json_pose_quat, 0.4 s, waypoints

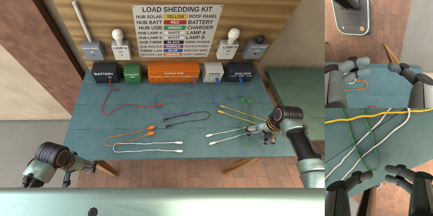R 407 -462 60, 0 0 -100, -44 -90 0, 24, tips 0 -21 130, 12 20 130, -12 20 130. L 256 345 77, 0 0 -100, 0 100 0, 36, tips 0 27 129, 12 -26 131, -12 -26 131. Base. Head 0 58. Camera 117 3 817, 52 0 -85, 0 -100 0
{"right": {"position": [0.407, -0.462, 0.060], "rotation": [0.000, 0.974, -0.228, 0.000], "gripper": 0.024, "thumb": [0.000, -0.021, 0.130], "index": [0.012, 0.020, 0.130], "middle": [-0.012, 0.020, 0.130]}, "left": {"position": [0.256, 0.345, 0.077], "rotation": [0.002, -0.001, 1.000, -0.001], "gripper": 0.036, "thumb": [0.000, 0.027, 0.129], "index": [0.012, -0.026, 0.131], "middle": [-0.012, -0.026, 0.131]}, "base": [0.000, 0.000, 0.000], "head": [0.001, 1.020]}

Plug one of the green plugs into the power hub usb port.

{"right": {"position": [0.410, -0.464, 0.058], "rotation": [-0.001, 0.974, -0.228, -0.002], "thumb": [0.000, -0.022, 0.130], "index": [0.012, 0.020, 0.131], "middle": [-0.012, 0.020, 0.131]}, "left": {"position": [0.258, 0.343, 0.077], "rotation": [0.000, -0.001, 1.000, 0.001], "thumb": [0.000, 0.027, 0.130], "index": [0.012, -0.026, 0.130], "middle": [-0.012, -0.027, 0.131]}, "base": [0.001, -0.001, -0.001], "head": [-0.001, 1.018]}
